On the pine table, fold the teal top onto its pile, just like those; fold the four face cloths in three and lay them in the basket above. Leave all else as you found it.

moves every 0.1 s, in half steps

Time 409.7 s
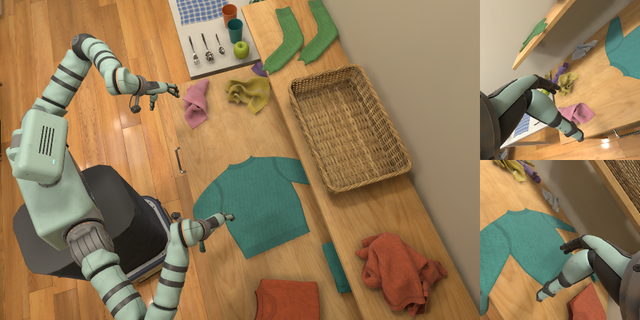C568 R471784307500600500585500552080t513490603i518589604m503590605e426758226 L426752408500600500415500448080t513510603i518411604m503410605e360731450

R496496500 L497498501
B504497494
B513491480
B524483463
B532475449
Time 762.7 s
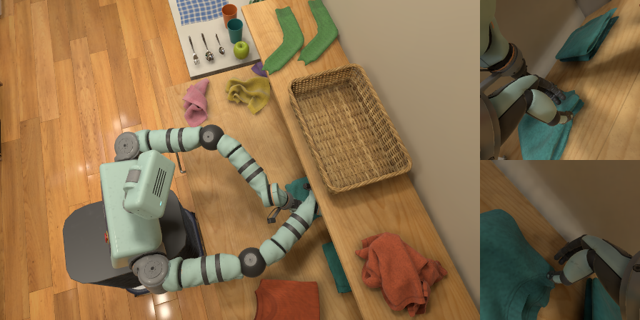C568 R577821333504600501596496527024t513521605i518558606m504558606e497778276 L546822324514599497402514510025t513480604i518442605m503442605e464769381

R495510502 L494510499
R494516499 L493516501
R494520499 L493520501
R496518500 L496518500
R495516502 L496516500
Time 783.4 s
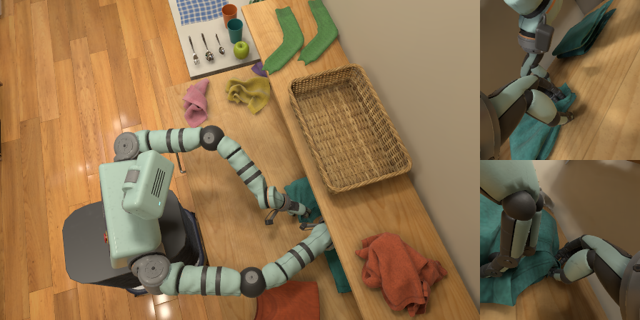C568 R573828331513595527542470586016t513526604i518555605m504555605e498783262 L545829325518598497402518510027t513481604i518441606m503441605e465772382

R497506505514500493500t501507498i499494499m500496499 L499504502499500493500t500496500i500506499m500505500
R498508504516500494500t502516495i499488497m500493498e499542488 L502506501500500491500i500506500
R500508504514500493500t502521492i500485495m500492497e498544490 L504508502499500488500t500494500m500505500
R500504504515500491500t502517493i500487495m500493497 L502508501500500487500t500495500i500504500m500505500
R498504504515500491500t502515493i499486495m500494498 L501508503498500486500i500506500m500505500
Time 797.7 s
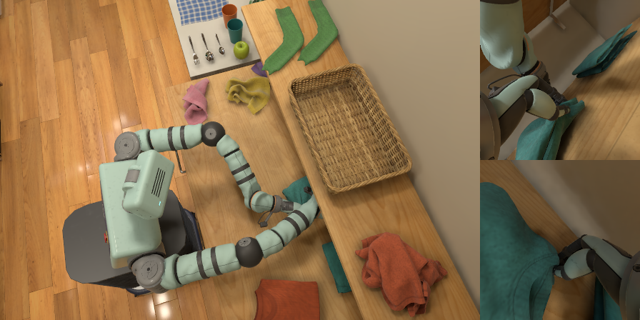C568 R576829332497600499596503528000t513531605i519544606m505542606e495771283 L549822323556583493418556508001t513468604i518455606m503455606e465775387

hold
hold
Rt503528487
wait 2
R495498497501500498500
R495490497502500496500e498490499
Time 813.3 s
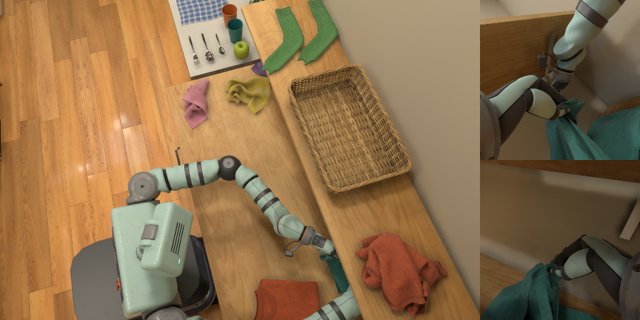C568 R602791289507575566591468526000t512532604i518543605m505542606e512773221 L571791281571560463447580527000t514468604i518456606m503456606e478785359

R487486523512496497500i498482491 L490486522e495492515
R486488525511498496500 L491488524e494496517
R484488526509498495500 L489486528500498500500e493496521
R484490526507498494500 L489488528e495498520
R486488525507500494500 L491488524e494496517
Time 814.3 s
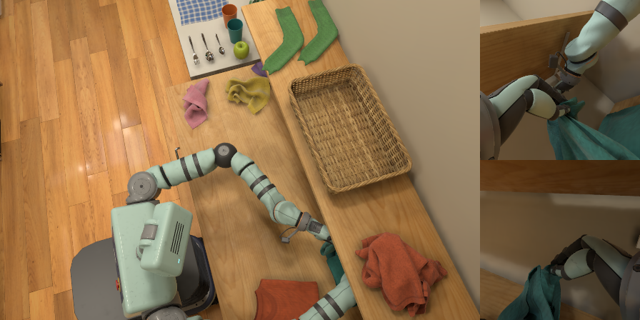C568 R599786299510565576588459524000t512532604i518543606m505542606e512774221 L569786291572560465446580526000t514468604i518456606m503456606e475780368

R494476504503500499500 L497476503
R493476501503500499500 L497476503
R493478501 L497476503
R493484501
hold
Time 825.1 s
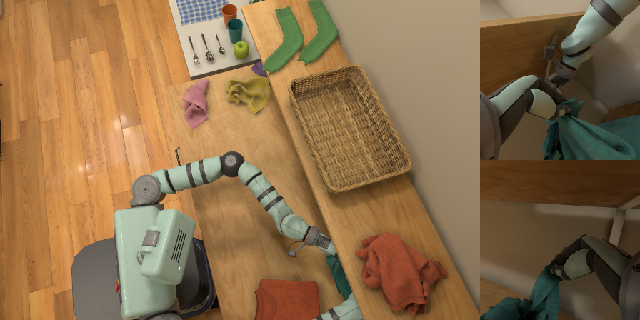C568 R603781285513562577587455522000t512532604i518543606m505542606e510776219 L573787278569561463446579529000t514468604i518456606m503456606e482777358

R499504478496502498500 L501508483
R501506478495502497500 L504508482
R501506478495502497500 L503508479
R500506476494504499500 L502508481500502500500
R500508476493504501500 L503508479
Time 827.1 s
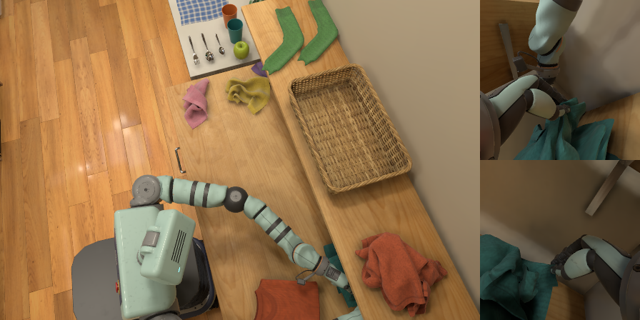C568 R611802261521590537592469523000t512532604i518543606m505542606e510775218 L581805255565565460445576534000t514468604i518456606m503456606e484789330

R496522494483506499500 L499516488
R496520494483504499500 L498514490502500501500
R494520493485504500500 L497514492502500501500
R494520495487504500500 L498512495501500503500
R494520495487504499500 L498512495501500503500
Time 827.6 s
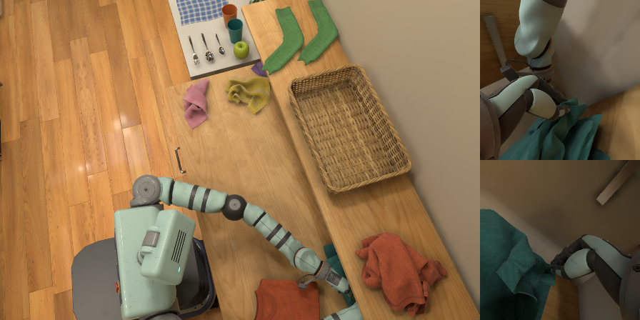C568 R612809259523595523593472524000t512532604i518543606m505542606e510776219 L582810252563567461443574535000t514468604i518456606m503456606e483791323

R493520497487504499500 L496512494501500503500
R495518497489504499500 L495510496501500503500
R494518499489504499500 L495508497
R494518499489502499500 L496510500502500501500
R494516499491502500500 L495510497
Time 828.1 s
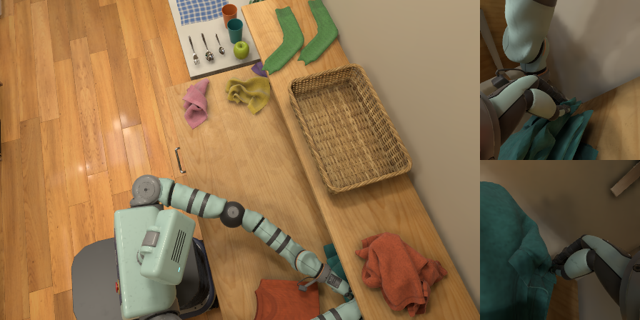C568 R613815257524596513593474524000t512532604i518543606m505542606e510777221 L582814250562569462442573536000t514468604i518456606m503456605e481792318

R492510498 L494504499502500501500
R491504500498500499500
R492502503498500499500
R492500503
hold
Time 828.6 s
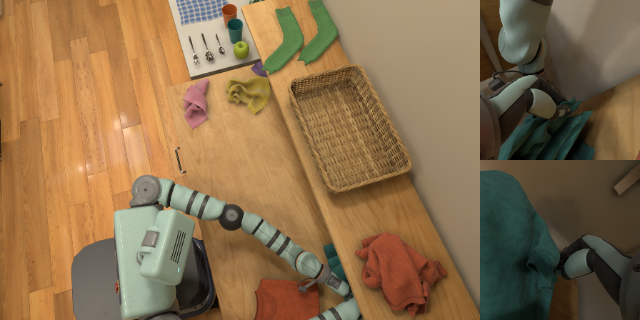C568 R613816257524596511594474524000t512532604i518543606m505542606e510778222 L582815250561569462441572537000t514468604i518456606m503456605e481793315

hold
hold
hold
L492496507
hold
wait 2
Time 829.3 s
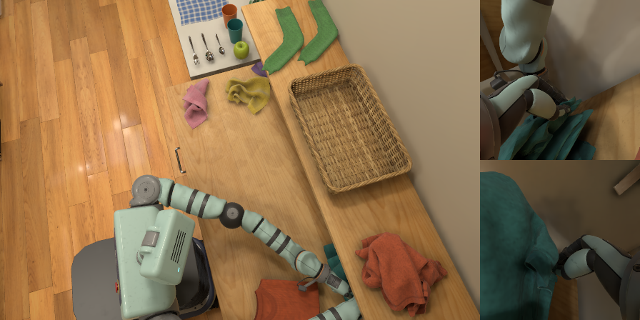C568 R613816257524596511594474524000t512532604i518543606m505542606e510778222 L582815250562569462441572537000t514468604i518456606m503456605e481793317

hold
hold
hold
hold
hold
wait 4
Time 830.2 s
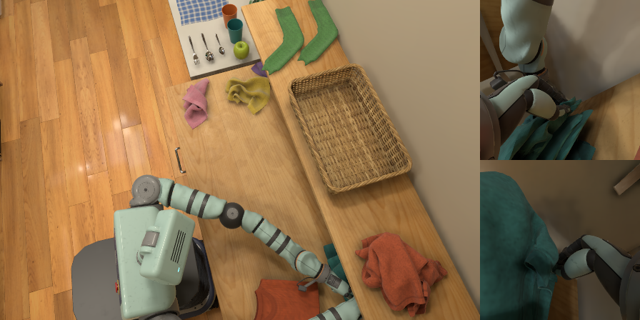C568 R613816257524596511594474524000t512532604i518543606m505542606e510778222 L582815250561569462441572537000t514468604i518456606m503456605e481793317

R495498502 L491496505
R495496502t503522490i498486493m499492495 L489494506t501479490i498517492m501506496
R496494500t501508497i499498498m499502498 L490494508t500493496i499504497m500498498
R497492501t500495500i499509500m499511500 L490494507t499506500i500491499m500490500
R496492498t500491501i499512500m501513500 L489494506t499510501i500486500m500488500
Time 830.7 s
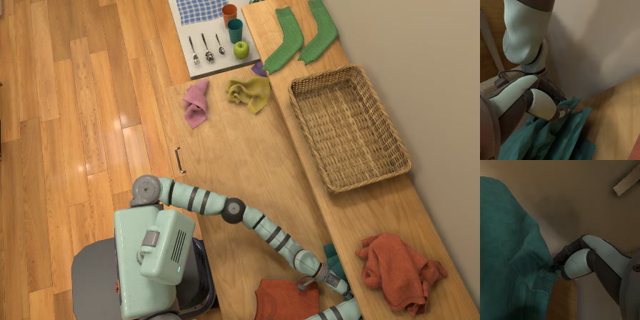C568 R614815257524597511594474524003t512532604i518547605m503548606e510778224 L581815251562569462441572537007t513470603i518451605m503450605e482792321

R494492499t501489501i499512500m501511500 L489494504t499512501i500487499m500489500
Rt500490500i500506500m500505499 L491494505t499507501i500494500m500495500
Rm500501500 Li500499500m500499500
R491496500t500495500i500499500 Li500501500
hold
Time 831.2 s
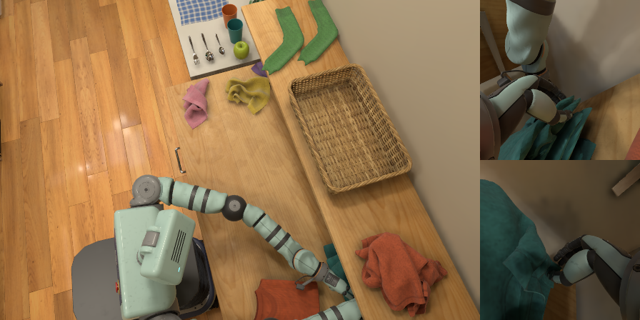C568 R614815257524596511594474524021t513521604i518555605m504555605e510778225 L580814252561569462441572537022t513478605i518443605m504443605e483792323

hold
Rt500500501 L495496502
hold
Rt500501500
Rt500501500
Rt500501500
Rt500501500
R488498501t499502500
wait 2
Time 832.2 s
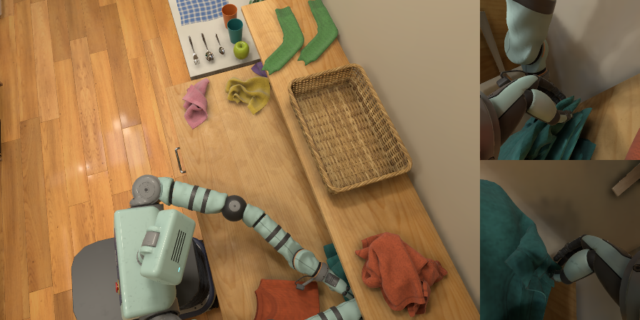C568 R614815257524596511594474524018t512524605i518555605m504555605e510778224 L580814252561569462441572537022t513478605i518443605m504443605e483792323

Rt500501500
hold
R493496497 L492494503
R494494489 L488490501
R495492482498500499500 L486484502
R494492480 L482482501t500500499e503484512
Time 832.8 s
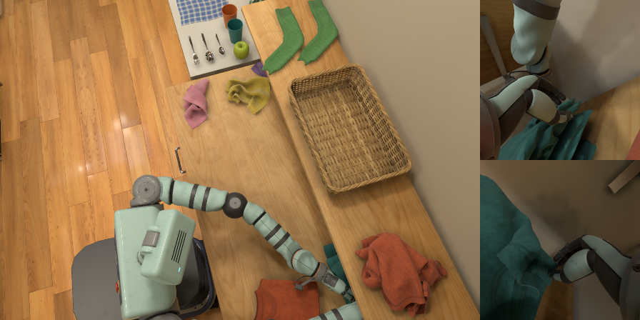C568 R614814254524597511594474524017t513525605i518555605m504555605e510778224 L579812252562569462441572537023t512479605i518443605m504443605e483791325

R492490483498500499500 L479478503499500502500e503480517
R491490487496502498500 L476474509t500499500e504478526
R487490490496502500500t500499500 L470472517501500503500
R487488490 L465470528503500503500
R488486492497500501500 L461466537504500506500
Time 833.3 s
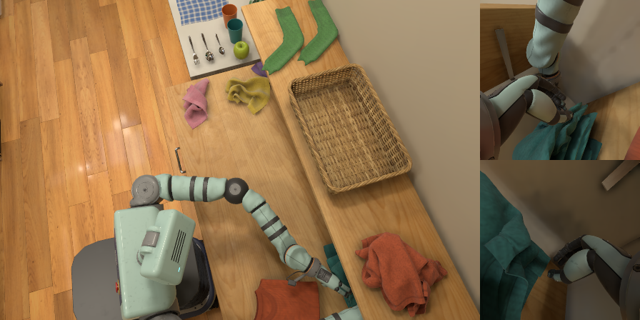C568 R614812250524597508594475524018t513524605i518554605m504555605e510777222 L572806256560571463439570537022t513478605i518443605m504443605e485783336

R486488491495500502500 L458466544505500509500
R485488493 L455470550506500511500
R485488495498502504500 L453476549506502511500
R485490495498500504500 L454482547507502510500e482446549
R484492497498500504500 L454486547508500512500e481448542
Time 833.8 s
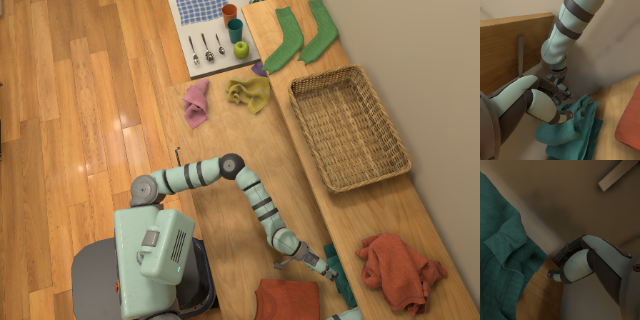C568 R612810248521598505595478524018t513524605i518554605m504555605e510775220 L560800269553578467434563541022t513478605i518443605m504443605e482769353

R482492496498500504500 L455486545508500512500e477450540
R484492497498500504500 L457488546508500512500
R484492497497500505500 L458490544508500512500
R483494499499500506500 L458492544508500512500
R486494498500500504500 L461492542508500512500
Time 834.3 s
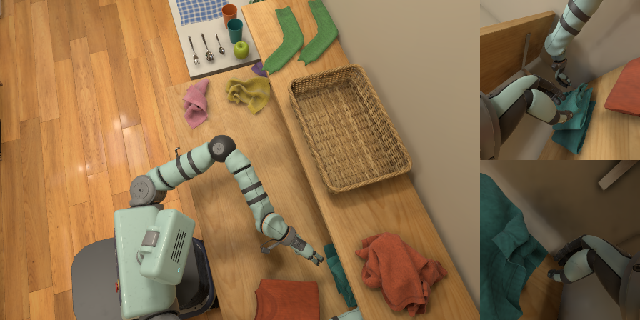C568 R610809247516599504596483524018t513524605i518554605m504555605e509773218 L548799281544585473427552545022t513478605i518443605m504443605e475756364

R486494498498500504500 L465494539506500511500
R487494499498500504500 L474496528505500509500
L485496513
hold
hold
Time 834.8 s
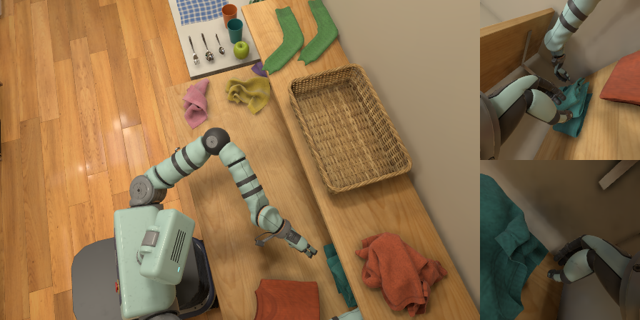C568 R609809247514599504596485524018t513524605i518554605m504555605e509773218 L544798286540588475425547546022t513478605i518443605m504443605e470751368

hold
hold
hold
L501498498
hold
hold
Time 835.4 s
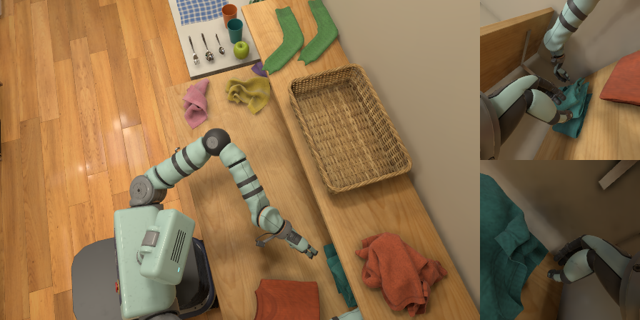C568 R609809247514599504596485524018t513524605i518554605m504555605e509772218 L545798285540588475425547546022t513478605i518443605m504443605e471751367

hold
R486496498498500504500t500498500i500502500m500502500
R481498493499500506500t500492500i500508500m500507500
R479498493498500508500t500487500i500513500m500513500
R478500490498500510500t500484500i500517500m500516500
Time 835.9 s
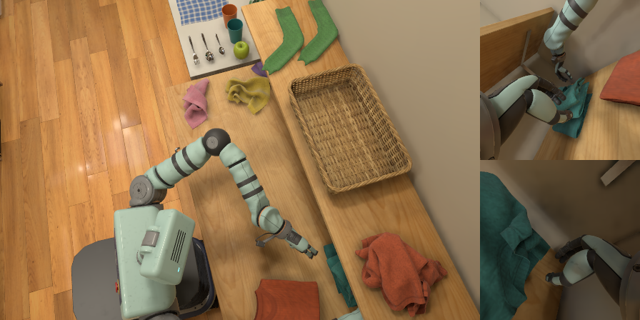C568 R606809246509600502597491524037t512514605i518564605m504565606e509772216 L545798285540588475425547546022t513478605i518443605m504443605e471751367

R477502492498500510500t500486500i500514500m500514500
R479502493496500509500
R479504493496500509500
R481506493498500508500
R483508494498500508500
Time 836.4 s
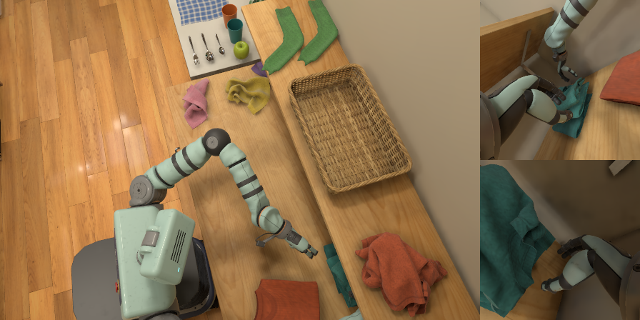C568 R602812243500600500597500525060t512503605i518576605m503576606e509771214 L545798285540588475425547546022t513478605i518443605m504443605e471751367

R482510496498500508500
R484514497497500507500
R486518496497500505500
R489518499
R493516501499500502500
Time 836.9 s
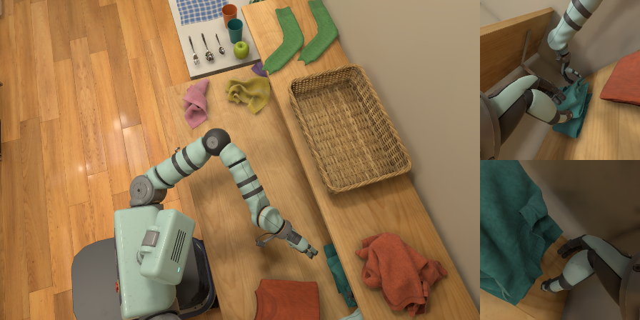C568 R600817242495600499597505524060t512503605i518576605m503576605e509773213 L545798285540588475425547546022t513478605i518443605m504443605e471751367

R493514501
R493514501
R495514502e501510512
R494512504e502506514
hold
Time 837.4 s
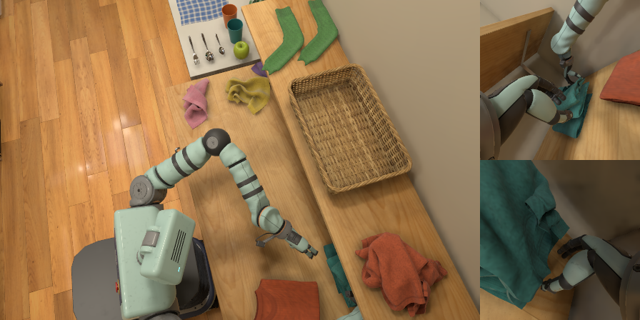C568 R600822243495600498597506525060t512503605i518576605m503576605e509774214 L545798285540588475425547546022t513478605i518443605m504443605e471751367

hold
hold
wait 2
R496496500
R497496501
hold
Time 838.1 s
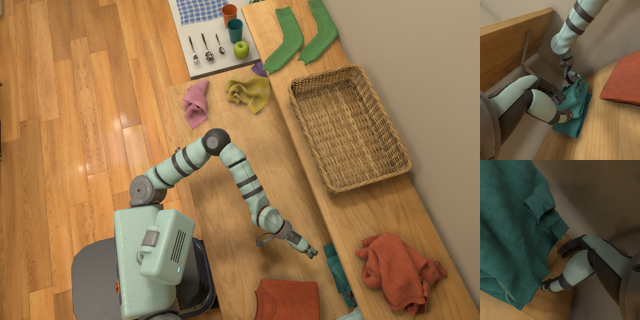C568 R600822243495600498597506524060t512503605i518576605m503576605e509775215 L545798285540588475425547546022t513478605i518443605m504443605e471751367

hold
hold
R491500505
R491502509
R491502511
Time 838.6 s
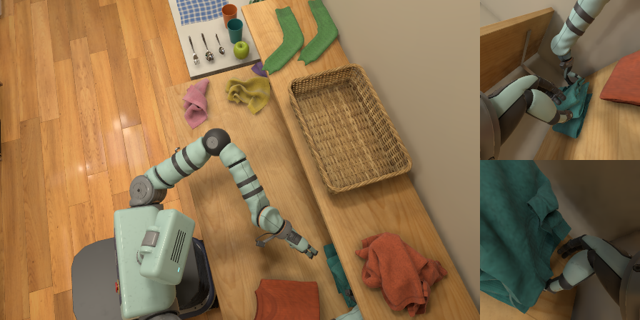C568 R600822244495600499597506524060t512503605i518576605m503576605e509775215 L545798285540588475425547546022t513478605i518443605m504443605e471751367

R491500511
R490498513
R488496517
R490496517
R490496517t502500500
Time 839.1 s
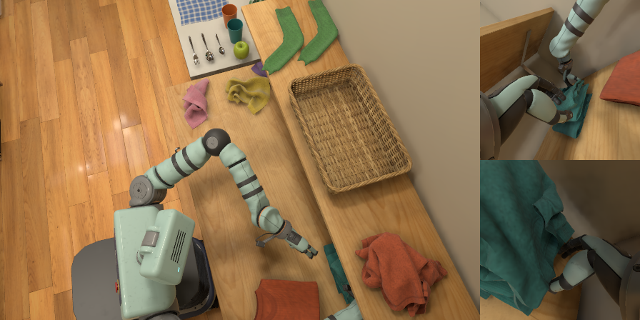C568 R599823247495600498597506525060t511503605i518576605m503576605e509774215 L545798285540588475425547546022t513478605i518443605m504443605e471751367

R490496517500502500500
R490496517t502501500
R490496517t502501500
R491496516501502498500t502501500
R489496515
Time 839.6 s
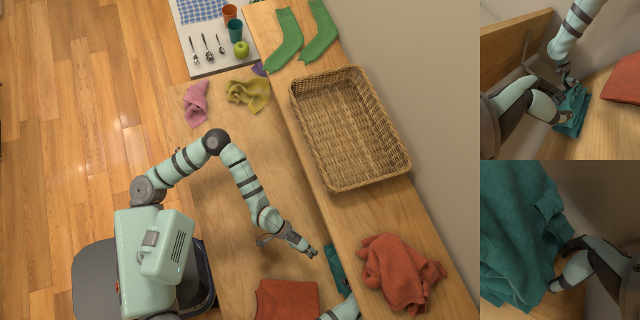C568 R597823252495600499597505523060t512503604i518576605m503576605e509773216 L545798285540588475425547546022t513478605i518443605m504443605e471751367

R490496513t502501500
hold
hold
hold
Rt501500500
hold
hold
hold
hold
Rt501500500
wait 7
Rt500499500
hold
hold
R493496506
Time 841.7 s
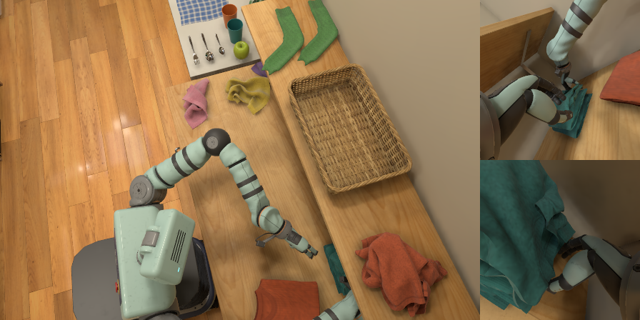C568 R597823253495600499597505523060t513503604i518576605m503576605e509773216 L545798285540588475425547546022t513478605i518443605m504443605e471751367

R491496509
R491496511t500501500
R491496511
R492496512500498500500
R493496510
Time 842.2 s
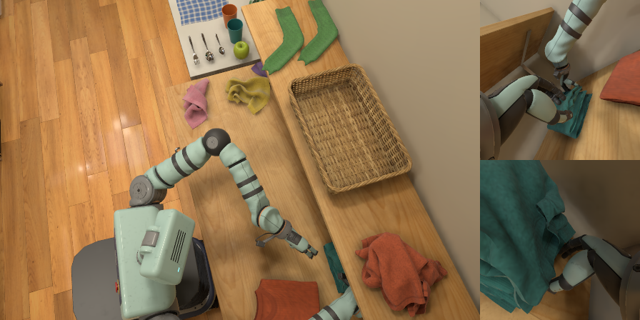C568 R596823256495600499597505524060t513503604i518576605m503576605e509772216 L545798285540588475425547546022t513478605i518443605m504443605e471751367

R493496506
hold
hold
hold
Ri501499500
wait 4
R497494497t500504500i500495500m500496500
R500492491t500510500i500490500m500491500
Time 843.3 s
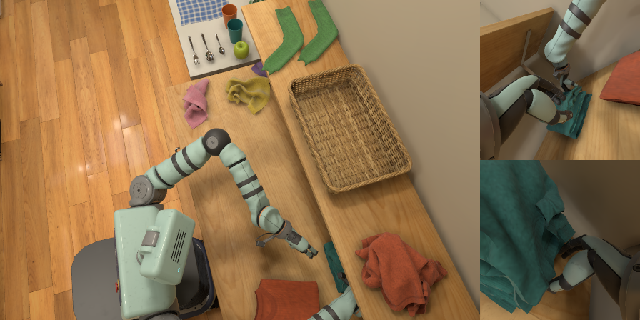C568 R596823256495600499597505524058t513504604i518574605m503575606e509772216 L545798285540588475425547546022t513478605i518443605m504443605e471751367

R501490487499498497500t500512500i500488500m500488500
R501486487t500512500i500488500m500488500
R502482490502500496500t500510500i500489500m500488500
R503476493502500496500t500508500i500495500m500494500
R506468496501500494500t500503500i500496500m500495500
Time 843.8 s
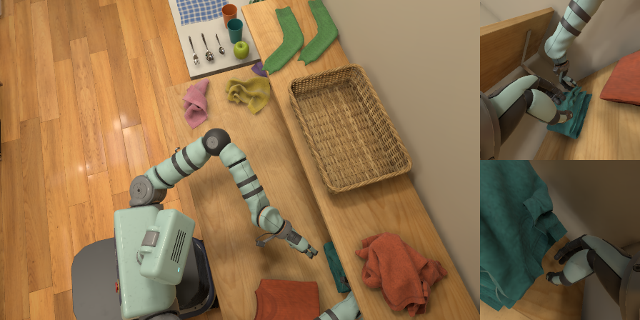C568 R598819253497600499597503525025t513520605i518558605m504558606e509772216 L545798285540588475425547546022t513478605i518443605m504443605e471751367

R509462500502500492500t500503500
R511458501502500490500t501508498i499493499m500495499
R512456503502500490500t500501500i500499500m500500499
R511458505503500488500i500501500m500501500
R513464506504500486500
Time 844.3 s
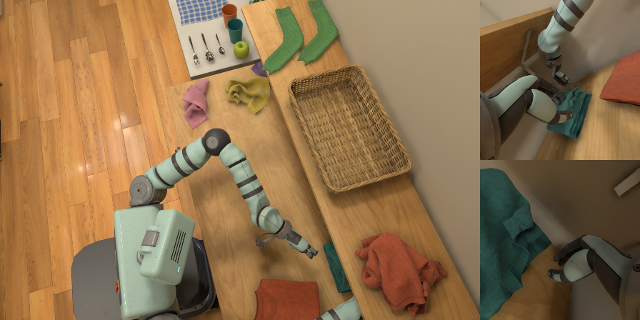C568 R602809254506600502597494524018t513524604i518554605m504555605e509770218 L545798285540588475425547546022t513478605i518443605m504443605e471751367

R513466506503500484500t500499500
R515468507503500484500
R514472509504500482500
R511476509504500482500
R511478509506500483500
